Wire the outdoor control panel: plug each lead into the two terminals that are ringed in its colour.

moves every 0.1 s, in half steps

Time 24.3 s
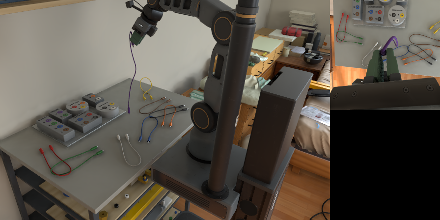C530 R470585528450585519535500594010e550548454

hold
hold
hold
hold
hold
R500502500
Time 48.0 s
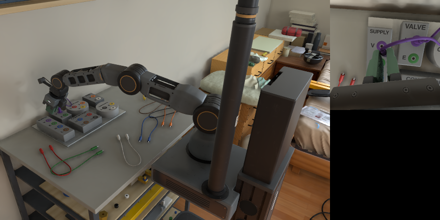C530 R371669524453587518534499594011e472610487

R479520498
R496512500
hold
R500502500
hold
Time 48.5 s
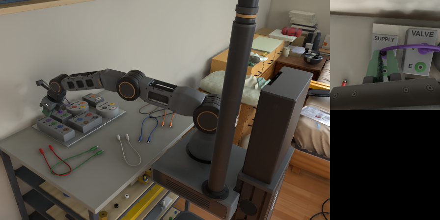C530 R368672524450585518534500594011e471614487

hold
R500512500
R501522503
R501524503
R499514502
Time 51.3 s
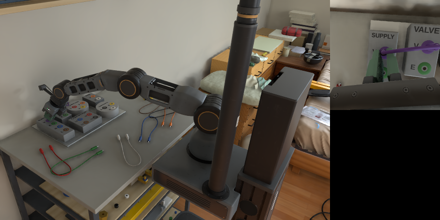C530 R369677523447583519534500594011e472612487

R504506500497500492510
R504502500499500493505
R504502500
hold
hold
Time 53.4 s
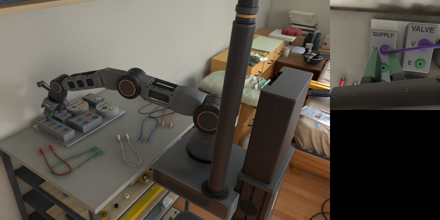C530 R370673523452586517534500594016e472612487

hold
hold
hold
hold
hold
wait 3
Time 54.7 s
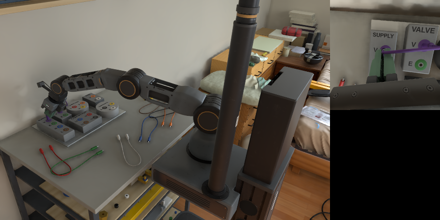C530 R370673523451585518534500594003e472612487

R503528499
R503534499
R504540500
R504544500
R505546498
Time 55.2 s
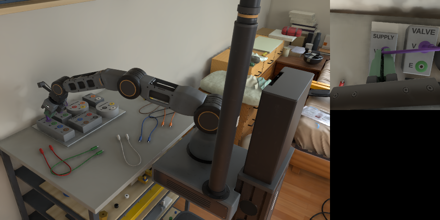C530 R369673523449584519534500594003e472612487

R507548499
hold
hold
R507550499
R507554499498502490500
R507556499497500492500
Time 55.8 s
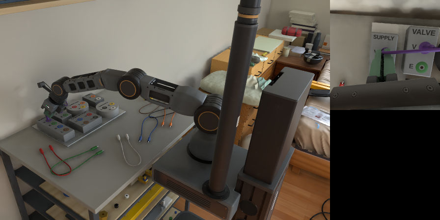C530 R369674524448583519534500594003e472612487

R510558498497500492500
R510560498
R510562498496500490500
R510562498496500490500
R510562498496500490500
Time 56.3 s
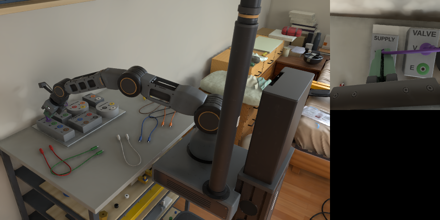C530 R369674523444580520534500594003e472610487

R509562499496500488500
hold
hold
hold
R509534499
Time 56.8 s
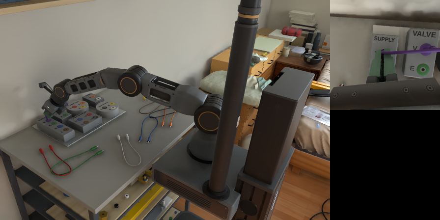C530 R368674523443580520534500594003e472609486

R509512499
R506508500
R503508499
hold
hold
R503512499
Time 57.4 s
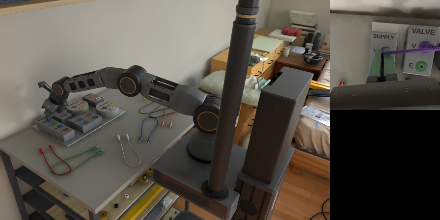C530 R369673523447583519534500594003e472609486

R505512498
hold
hold
hold
R503514499
R503520499
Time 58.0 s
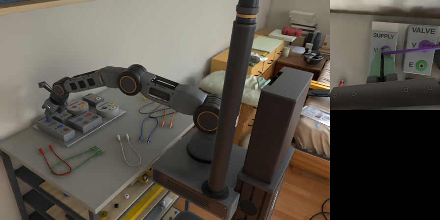C530 R370673523447583519534500594003e473608486

R503526499
R504530500
R505536498
R505540498
R507544499
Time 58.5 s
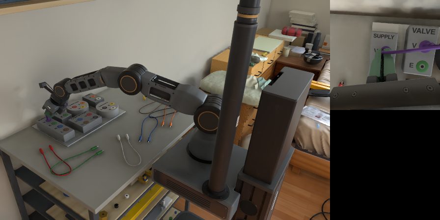C530 R370674523445581520534500594003e473607486

R507546499
R507548499
R505542498
R505544498
hold
hold
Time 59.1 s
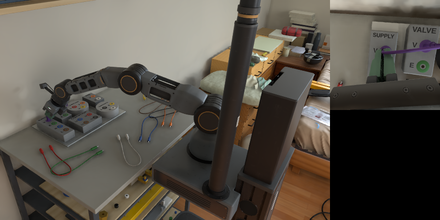C530 R370675523445581520534500594003e473607486

R503522499498500495500
R500504500500500500500
R499496502
R499496502
R500496500
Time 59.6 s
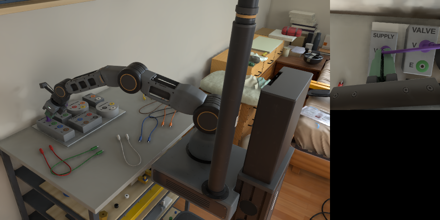C530 R370674523445581520534500594003e473606486

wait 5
R500496500
hold
hold
R500492500
R500490500
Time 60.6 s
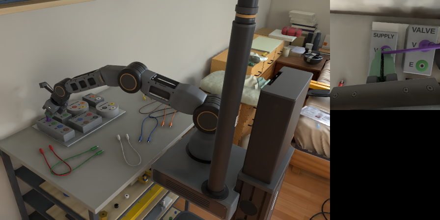C530 R370673523445581520534500594003e473605486

R500490500
hold
hold
R500492500501500503517
hold
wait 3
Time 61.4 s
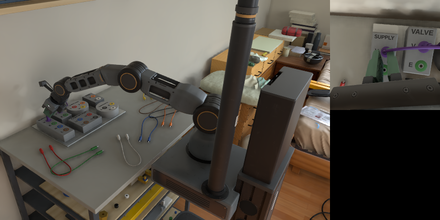C530 R370671523444581520534500594016e473604486

R502506501
R503498499
R507484499
R516462493
R524436488
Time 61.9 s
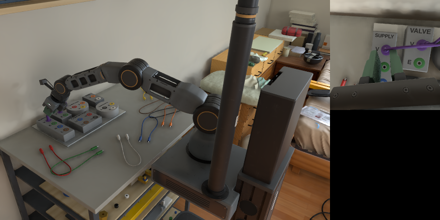C530 R371668523444581520534500594020e475600486

R540424476501496492511
R556436458502488475500
R564458449503482456500
R563484446504476443500
R561504447507472436500
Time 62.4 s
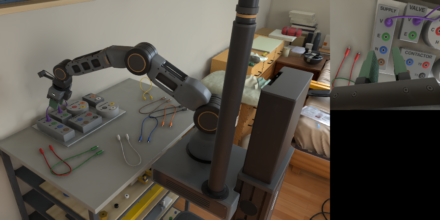C530 R385654512465592517521490597031e481585480

R557516452508472434500
R556520454508472434500
R553524455510472435500
R552526457512472436500
R553530455512472434500
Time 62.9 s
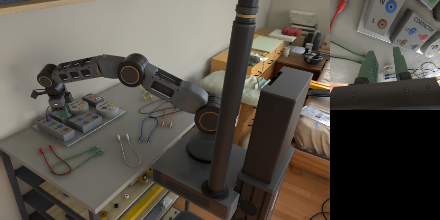C530 R400659501516596523486479597031e474595474

R554532453512470436500
R556536449513466438500
R557536450512464440500
R558540448511460442500
R557542452509462447500
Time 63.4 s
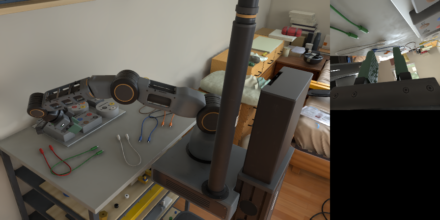C530 R414668488553572545447487584031e469605463

R555544456506466453500
R545542469506476466500
R527534487502490484500
R513522499
R506510502
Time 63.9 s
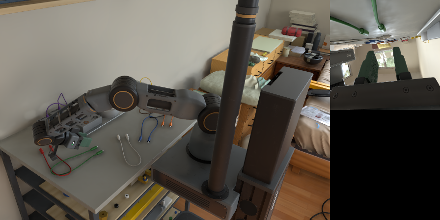C530 R424677482560556558431499572031e468607457

hold
R500500500
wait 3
R500502500
hold
hold
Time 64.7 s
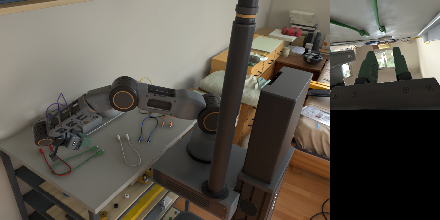C530 R424678482560556557431499573031e468608457

hold
R507518509500498500492
R513536516500494500500
R516542519
R513536516500496500500
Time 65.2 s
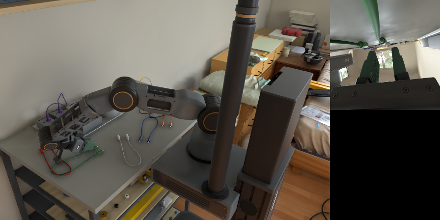C530 R427684485558556559429499571023e468608458

R511532515500496500500
R510526513
R506514507
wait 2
R499502502
R497502501499500502477
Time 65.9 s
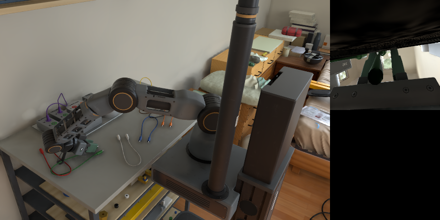C530 R428688487557556560428499570023e467610459

hold
hold
hold
hold
hold
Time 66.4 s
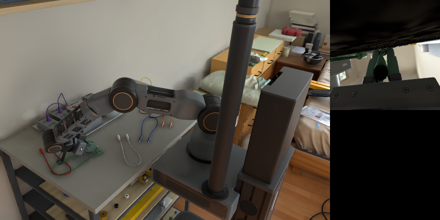C530 R428689487557557560428499570011e468610459

hold
R499500502
hold
hold
hold
R502486501
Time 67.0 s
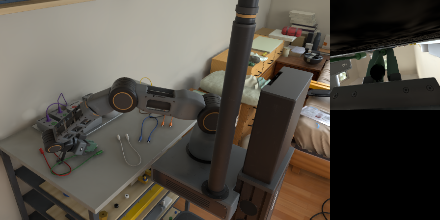C530 R428688487557557560428499570010e467610459

R505470504
R520446515492506503500
R541428528481516505500
R562418543469526513500
R572418556459534520500
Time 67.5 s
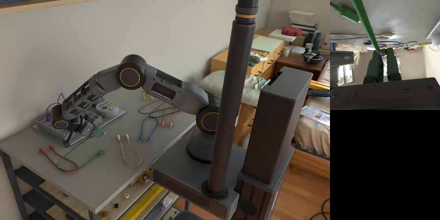C530 R437672494559569542437506578010e474591465

R562424565457540532500
R537434572458542543500
R488454577465540553500
R443472580471536559500
R405492578476528564500
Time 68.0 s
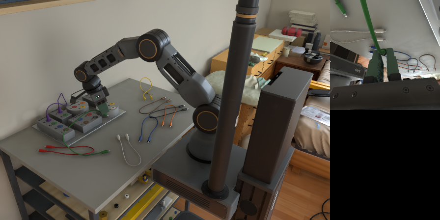C530 R436660513528596497463513592010e491573483

R384504571479524567500
R371514566483520567500
R366518563488518564500
R364522563494516560500
R369524561499512556500
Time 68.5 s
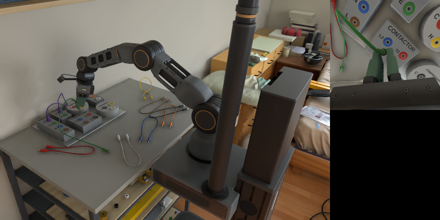C530 R402663530471594485472507596010e486587495

R388530551501508546500
R412532539503506534500
R445532523502504520500
R475528509502502510500
R491518501
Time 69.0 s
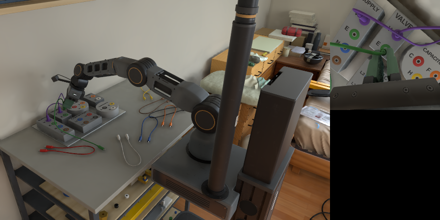C530 R386670538451586488476500597010e480606501

hold
hold
hold
hold
hold
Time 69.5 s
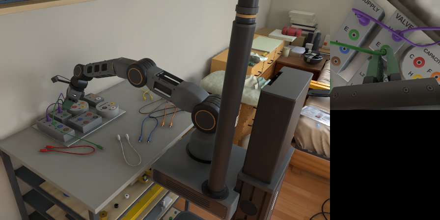C530 R385671538451586488476500597010e480606501

R500514500
R499524502
R499524502
R500514500
R501510498
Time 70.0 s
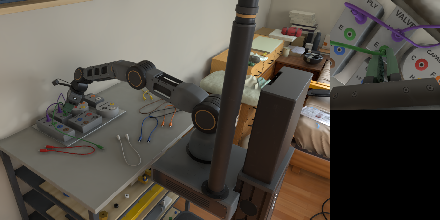C530 R385675538451586488476500597010e479609501

R500510500
R501508503
R504506502
hold
R504504502
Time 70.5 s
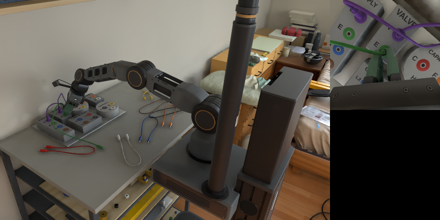C530 R386676538450586488475500597011e480609501

hold
hold
R504508502
R504514502
R504518500
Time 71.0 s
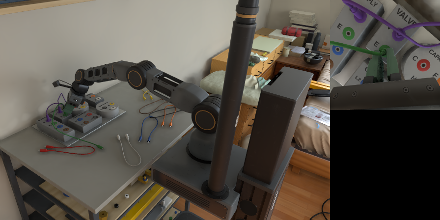C530 R386677538450586488475499597011e480609501

R504522500
R504524500
R504524500
R504524500
R504528500
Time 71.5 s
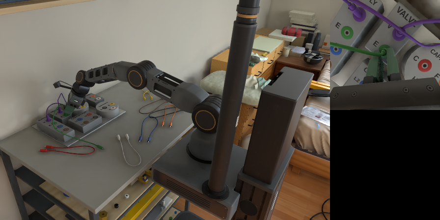C530 R386678538448585488476499597011e480609501

R505530498
R505534498
hold
hold
R500516500497500497500
R499500502498500499500
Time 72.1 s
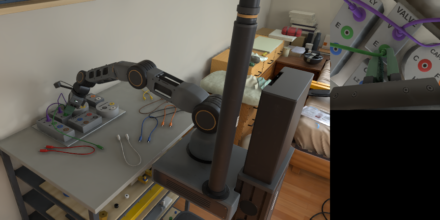C530 R386678538448584488475499597011e480609501

R499496502498500499500
R499492502500500500500
hold
hold
R500500500500500500500
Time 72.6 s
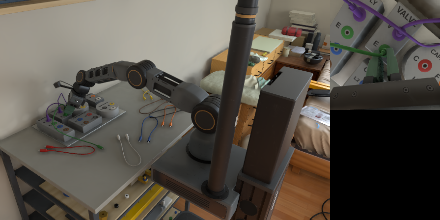C530 R386678538449585487475500597011e480609501

hold
hold
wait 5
R500500500500500500510
R500500500500500500509
hold
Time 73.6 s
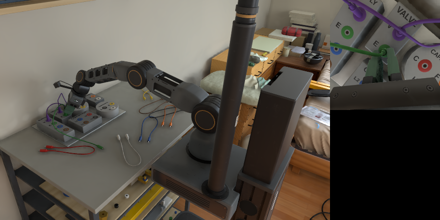C530 R386678538449585487475500597017e480609501

hold
R500496500
R502484501499500502500
R507466499
R522448489500502496500
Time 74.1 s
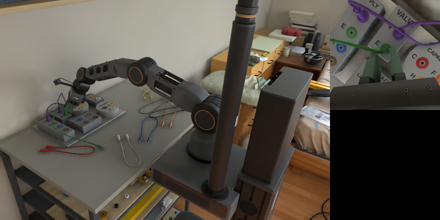C530 R387673538448585487475500597020e481606501

R537440474500506485511
R554454447497514464500
R567476426496520446500
R569498422495524439500
R565508427496526436500
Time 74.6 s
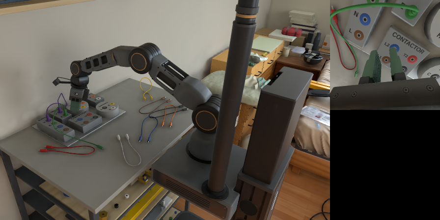C530 R403665522482598490493509599020e483589492

R561514430494526435500
R559516431494526435500
R561518432494524435500
R559518431496524436500
R561520426495526433500
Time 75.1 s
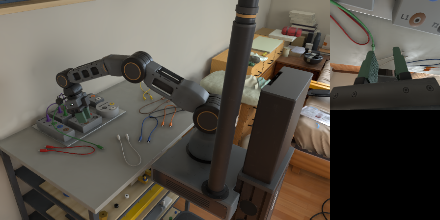C530 R418669505535592485521508597031e477595486

R563522422494524437500
R561528426496520446500
R553532433497516460500
R535532456497508477500
R518526482
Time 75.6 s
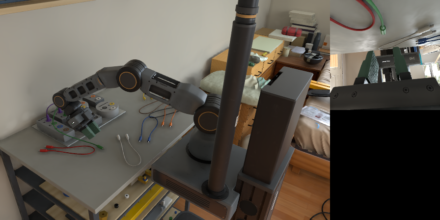C530 R431676489563574476536500593031e473601481

R507514494
R501504498500500500500
R500500500
hold
R502504501500502500492
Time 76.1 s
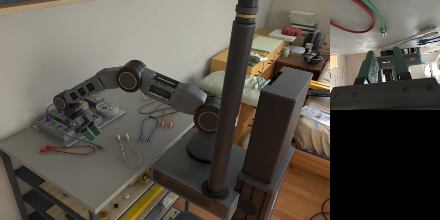C530 R432678489563574476536500593031e473602481

R505522498500508500500
R512540498500512500500
R513544499500512500500
R512540498500512500500
R510534498500510500500
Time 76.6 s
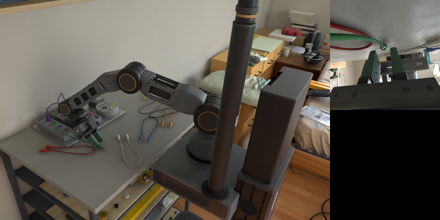C530 R434687488560574470545500589023e472604482

R507528499500508500500
R504514500
hold
hold
R503504499
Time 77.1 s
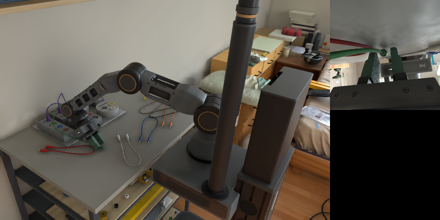C530 R435689488559574468547501588023e472605483

R503502499500500500477
hold
hold
hold
hold
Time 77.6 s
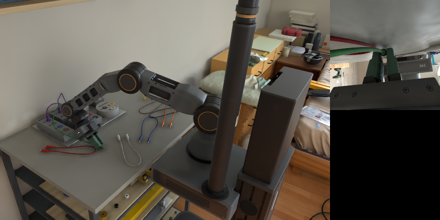C530 R435689488559574467547501588010e473604483

R502504501502500501500
hold
hold
R502490501
R499474502502500501500
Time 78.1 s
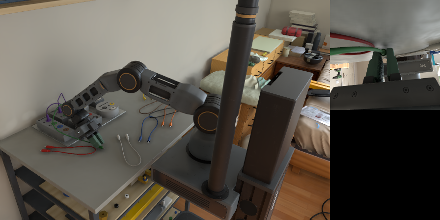C530 R435687488559574468548501588011e473603483

R485450509511500511500
R469432517521500522500
R442432530533502535500
R420446543539506546500
R405464552541508552500
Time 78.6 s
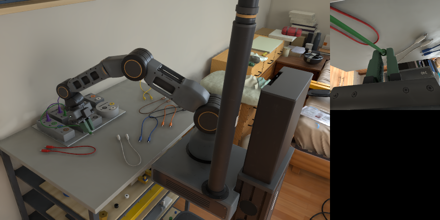C530 R421673495533593487551493586011e478590480

R400474554543508552500
R395480556542508554500
R389484558539508557500
R382488561536506560500
R382492560530506558500
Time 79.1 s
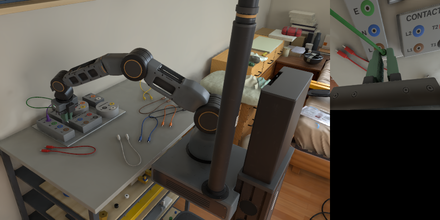C530 R392668510484597520561493579011e477590479

R394500553523504549500
R412508546517502537500
R445518527509502521500
R475522513502500510500
R494516504
